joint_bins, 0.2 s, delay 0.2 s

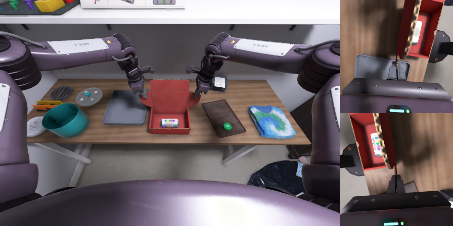R joints 104 26 -116 73 -66 24 -126, 595 -145 192, 1 18 -98, 100 -8 0, 2. L joints 107 25 -120 73 -63 27 -124, 596 144 192, 1 -17 -98, -100 -8 0, 2. Torso joints 776. Base. Head 0 54. Camera 131 0 676, 58 0 -82, 0 -100 0

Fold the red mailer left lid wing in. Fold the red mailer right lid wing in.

124 136 138 143 125 110 177 0 125 136 139 143 124 109 176 0 128 128 128 128 128 128
